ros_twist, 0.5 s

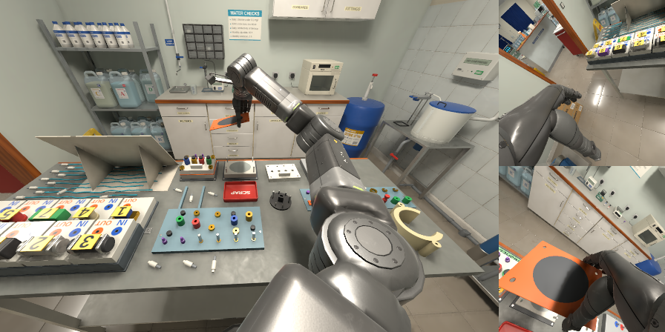R 541 -543 294, 0 0 -100, 70 -71 0, 96, tips 15 -17 120, 21 110 123, 3 108 125, -13 109 121, -28 101 104. L 260 522 423, 0 0 -100, -100 0 0, 96, tips 15 12 123, 21 -106 124, 4 -106 125, -13 -107 122, -28 -104 102. Base. Head -48 38. Camera 59 -64 575, 52 -59 -62, -74 -67 2

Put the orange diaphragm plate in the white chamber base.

right_twist: {linear: {x: -0.044, y: -0.045, z: -0.018}, angular: {x: 0.02, y: -0.03, z: -0.04}}
right_gripper: {position: 0.096}
right_thumb: {thumb_x: 0.000, thumb_y: 0.000, thumb_z: 0.000}
right_index: {index_x: 0.000, index_y: 0.000, index_z: 0.000}
right_middle: {middle_x: 0.000, middle_y: 0.000, middle_z: 0.000}
right_ring: {ring_x: 0.000, ring_y: 0.000, ring_z: 0.000}
right_little: {little_x: 0.000, little_y: 0.000, little_z: 0.000}
left_twist: {linear: {x: 0.000, y: 0.000, z: 0.000}, angular: {x: 0.00, y: 0.00, z: 0.00}}
left_gripper: {position: 0.096}
left_thumb: {thumb_x: 0.000, thumb_y: 0.000, thumb_z: 0.000}
left_index: {index_x: 0.000, index_y: 0.000, index_z: 0.000}
left_middle: {middle_x: 0.000, middle_y: 0.000, middle_z: 0.000}
left_ring: {ring_x: 0.000, ring_y: 0.000, ring_z: 0.000}
left_little: {little_x: 0.000, little_y: 0.000, little_z: 0.000}
cmd_vel: {linear: {x: 0.000, y: 0.000}, angular: {z: 0.000}}
head: {pan: 0.00, tilt: 0.00}
